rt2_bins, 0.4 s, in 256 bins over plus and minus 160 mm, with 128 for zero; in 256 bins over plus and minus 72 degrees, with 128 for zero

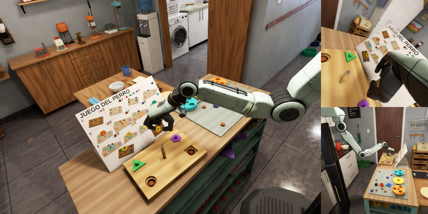R 713 170 1024, 7 1 -100, 97 24 7, 16, tips 22 32 129, 23 81 131, 8 53 89, -13 48 80. Base. Camera 388 665 1590, 42 -69 -59, -89 -43 -13

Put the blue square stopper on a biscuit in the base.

0 96 43 121 128 128 127 218 128 128 128 128 128 128 128 128 128 128 128 128 128 128 128
